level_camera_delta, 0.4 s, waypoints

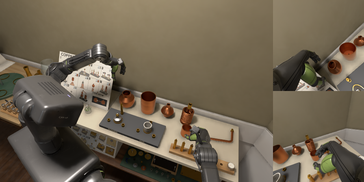R 264 759 536, -41 68 61, 82 -1 57, 23, tips 15 28 124, 23 66 125, 6 66 126, -10 40 66, -21 39 59. L -98 642 846, 0 100 0, -53 0 -85, 58, tips 15 -10 124, 23 -83 126, 6 -83 125, -10 -40 66, -21 -39 60. Base. Camera 909, 0 67 74, 100 -1 0

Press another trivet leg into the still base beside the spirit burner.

R591525438501509501499t500500500i500500500m500500500r500500499l500500500 L501500500500500500501t500500500i500500500m500499500r500500499l500500500
